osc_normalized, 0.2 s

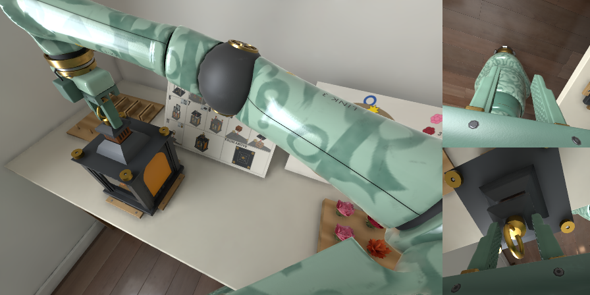R 542 99 285, 1 0 -100, -79 -61 -1, 40. L 299 370 198, 0 -1 -100, 77 -63 0, 40. Base. Head -20 51. Camera 147 -26 583, 59 -22 -78, -35 -94 0

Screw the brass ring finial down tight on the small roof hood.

[0.006, -0.002, -0.001, 0.000, 0.000, 0.000, 0.79, 0.000, 0.000, 0.000, 0.000, 0.000, 0.000, 0.27, 0.000, 0.000, 0.000, 0.000, 0.000]
